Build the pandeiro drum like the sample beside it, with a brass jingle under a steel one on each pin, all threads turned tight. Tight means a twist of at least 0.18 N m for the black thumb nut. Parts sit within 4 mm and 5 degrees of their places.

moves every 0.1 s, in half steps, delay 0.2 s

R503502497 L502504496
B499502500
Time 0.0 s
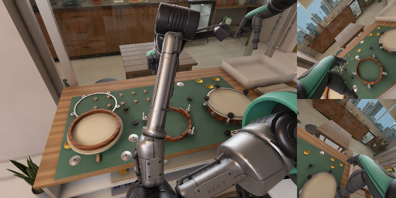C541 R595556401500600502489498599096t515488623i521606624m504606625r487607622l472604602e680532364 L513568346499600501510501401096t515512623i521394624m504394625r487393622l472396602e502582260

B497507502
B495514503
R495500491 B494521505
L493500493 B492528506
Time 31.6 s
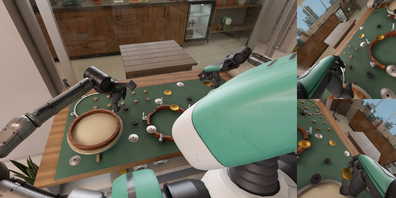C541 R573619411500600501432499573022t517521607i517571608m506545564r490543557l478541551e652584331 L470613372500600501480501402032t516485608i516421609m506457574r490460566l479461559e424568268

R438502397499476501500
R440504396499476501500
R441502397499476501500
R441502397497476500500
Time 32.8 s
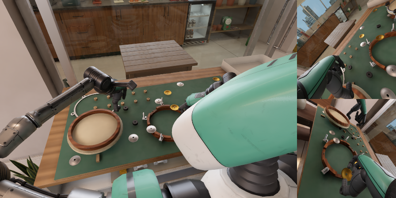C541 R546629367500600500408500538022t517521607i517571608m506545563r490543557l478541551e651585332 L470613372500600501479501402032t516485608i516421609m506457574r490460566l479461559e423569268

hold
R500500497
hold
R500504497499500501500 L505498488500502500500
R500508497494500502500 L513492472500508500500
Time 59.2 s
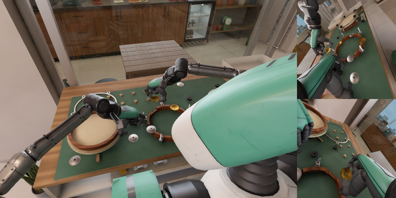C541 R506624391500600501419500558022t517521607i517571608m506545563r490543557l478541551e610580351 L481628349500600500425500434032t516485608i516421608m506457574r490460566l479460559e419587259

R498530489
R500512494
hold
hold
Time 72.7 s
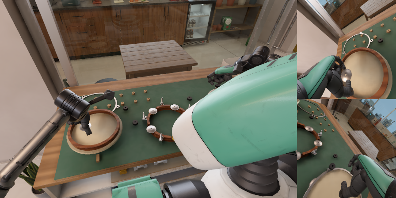C541 R582612399501600500438500579031t516515608i516579608m506544574r490540566l478539559e660584321 L442614344500600499551500414023t517479607i517428608m506454563r490457557l478459551e420588244

L595490520503500500500
L609494499503492500500e511448597
R502500496 L615498488501490499500
L614498487501490499500
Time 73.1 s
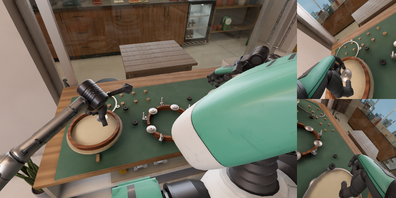C541 R582612399501600500438501579031t516515608i516579608m506544574r490540566l478539559e660584321 L459612350499600500547500412023t517479607i517428608m506454563r490457557l478459551e420581257

L617500487499490499500
L618500489499490499500e548444620
L620502490499490499500e558446620
L618500489501492499500e574452616
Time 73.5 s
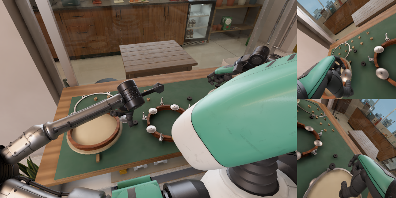C541 R582612399501600500438501579031t516515608i516579608m506544574r490540566l478539559e660584321 L482612348499600500554500416023t517479607i517428608m506454563r490457557l478459551e425570276

L618502489501492499500e580462611
L618504489499490499500e590470607
L615512488499490499500e598478598
L607522488499490499500e602474578
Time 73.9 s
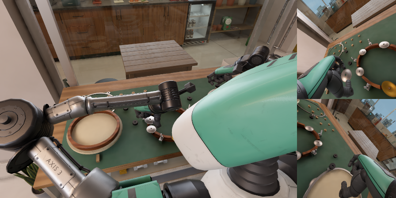C541 R582612399501600500438501579031t516515608i516579608m506544574r490540566l478539559e660584321 L505612347499600501559501419023t517479607i517428608m506454563r490457557l478459551e441559296

L587534490500492500500e586480557
L566540493501492499500e567496545
L542556493500494497500e543520539
L524564494499494499500
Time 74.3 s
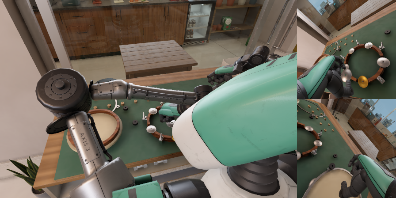C541 R582612399501600500438501579031t516515608i516579608m506544574r490540566l478539559e660583321 L523618346499600501564501423023t517479607i517428608m506454563r490457556l478459551e459553308

L509562495
L503556495500496500500
L502534496
hold
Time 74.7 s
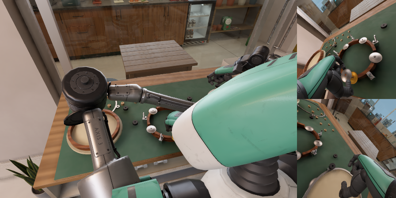C541 R582612399501600500438501579031t516515608i516579608m506544574r490540566l478539559e660583321 L526630346499600500567501426023t517479607i517428608m506454563r490457556l478459551e464557314

hold
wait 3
L503500495
hold
hold
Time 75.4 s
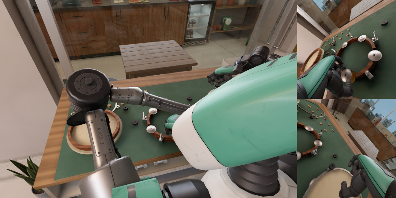C541 R582612399501600500438501579031t516515608i516579608m506544574r490540566l478539559e660583321 L526632346499600500567501426023t517479607i517428608m506454563r490457556l478459551e464558314

hold
L507510496
L510518496
L510522496
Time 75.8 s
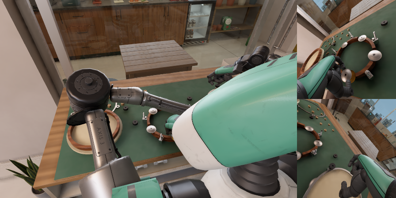C541 R582612399501600500438501579031t516515608i516579608m506544574r490540566l478539559e660583321 L527632346499600500567501426023t517479607i517428608m506454563r490457556l478459551e465558315

L506518498t500494498i501507497
L503512497t500498499i500503499
L502508496t500501500i500499500
Lt500502500i500498500
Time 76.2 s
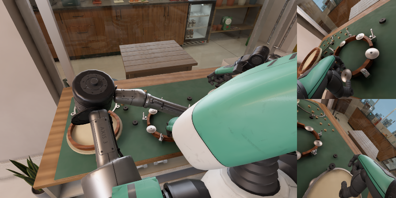C541 R582612399501600500438501579031t516515608i516579608m506544574r490540566l478539559e660583321 L528636346499600500567501426023t517479607i517428608m506454563r490457556l478459551e466560316

L502500496t500503500i500497500
L503484497t499504500i499495500m500501502r500501501l500501501
L502468496t499504501i499494501m500501505r500501504l500501504
L502458496m500500506l500501503
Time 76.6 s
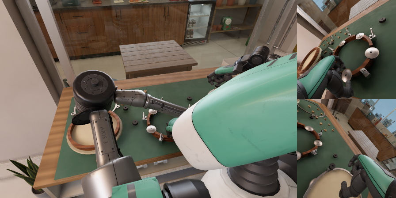C541 R582612399501600500438501579031t516515608i516579608m506544574r490540566l478539559e660583321 L528635346499600500567501426027t516482607i516425608m506455563r490458557l478459551e466560316

L502456496m500500506r500501503l501501506e487488488
L503454497m500500505r500502504
L503454497m500501505l501501504
L503456497r500501503l500500502
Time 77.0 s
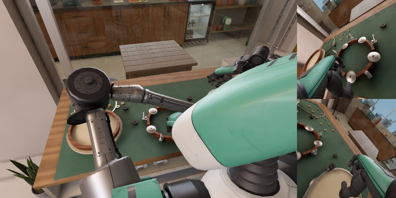C541 R582612399501600500438501579031t516515608i516579608m506544574r490540566l478539559e660584321 L528628345499600500567501426032t516485608i516421609m506455570r490459561l478460556e465557314

L502462496r500500502l500500501
L502478496
L500492497r500499501
Lr500499501
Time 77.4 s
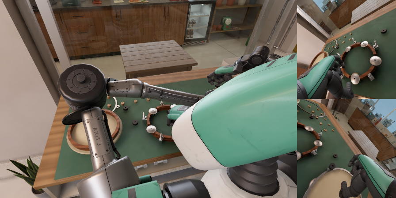C541 R582612399501600500438501579031t516515608i516579608m506544574r490540566l478539559e660584321 L528619345499600500567501426031t516485608i516421609m506456574r490460565l479461559e464553311

L503500497
hold
L503494497
L502482496e492500497
